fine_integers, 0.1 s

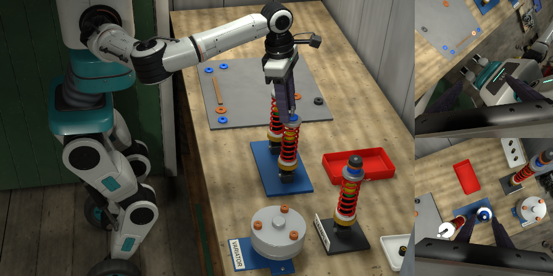R 491 -517 238, 15 -9 -98, -53 -85 0, 47. L 276 92 466, -28 -31 -91, -51 -76 42, 128. Base. Camera 76 -1685 1124, 14 77 -62, 98 -18 -1
49099,-51666,23766,29650,-8537,2669,4722,27644,9168,46636,26138,-8122,-2460,12800,0,0,0

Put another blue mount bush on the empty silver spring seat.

45828,-48823,24146,29767,-8208,2610,4722,27622,9175,46635,26140,-8124,-2454,12800,-5,0,-1
